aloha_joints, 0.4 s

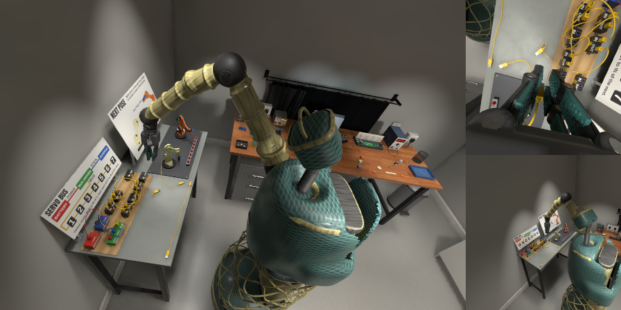R joints 149 3 -14 106 19 -46 68, 709 -324 246, 1 16 -99, 100 -8 -1, 13. Torso joints 706. Base. Camera 400 503 1140, -10 -71 -70, -99 -1 15
[2.598, 0.047, -0.236, 1.854, 0.331, -0.805, 1.190, 0.12, 0.706, 0.000, 0.000, 0.000]

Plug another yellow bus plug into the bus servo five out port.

[2.355, -0.135, -0.307, 1.574, 0.213, -0.823, 1.374, 0.00, 0.706, 0.000, 0.000, 0.000]
